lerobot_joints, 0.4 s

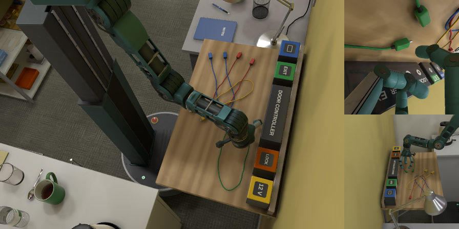R joints 28 21 76 2 -87 -113, 497 -110 45, 18 61 -77, -5 79 61, 47, tips 0 29 106, 29 17 153, -29 17 153. Torso joints 842. Base. Camera 467 -626 1207, -21 41 -89, 98 15 -16
{"j1.pos": 27.5, "j2.pos": 21.2, "j3.pos": 75.6, "j4.pos": 2.2, "j5.pos": -87.1, "j6.pos": -113.2, "grip.pos": 32, "thumb_x.pos": 0.0, "thumb_y.pos": 29.1, "thumb_z.pos": 106.2, "index_x.pos": 28.8, "index_y.pos": 16.6, "index_z.pos": 152.6, "middle_x.pos": -28.8, "middle_y.pos": 16.6, "middle_z.pos": 152.6, "t1.pos": 841.8, "forward.pos": 0.0, "left.pos": 0.0, "turn_left.pos": 0.0}

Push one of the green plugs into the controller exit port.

{"j1.pos": 26.8, "j2.pos": 21.2, "j3.pos": 69.1, "j4.pos": 2.3, "j5.pos": -80.5, "j6.pos": -113.7, "grip.pos": 32, "thumb_x.pos": 0.0, "thumb_y.pos": 29.3, "thumb_z.pos": 105.6, "index_x.pos": 29.5, "index_y.pos": 16.9, "index_z.pos": 153.3, "middle_x.pos": -29.5, "middle_y.pos": 16.9, "middle_z.pos": 153.3, "t1.pos": 841.8, "forward.pos": -0.1, "left.pos": 0.0, "turn_left.pos": 0.0}
